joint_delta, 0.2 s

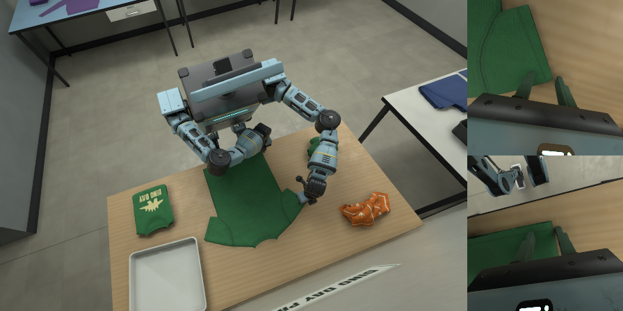R joints 114 -16 -107 104 -97 77 -58, 242 126 21, -1 -4 -100, 0 100 -4, 42. L joints 110 33 -98 74 -92 76 -139, 599 226 18, -1 -3 -100, 0 100 -3, 42. Torso joints 392. Base. Camera 821 -157 1131, -48 10 -87, 33 94 -7

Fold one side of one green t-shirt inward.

R492498490493493496498500 L492498499496496492499500 B500500500
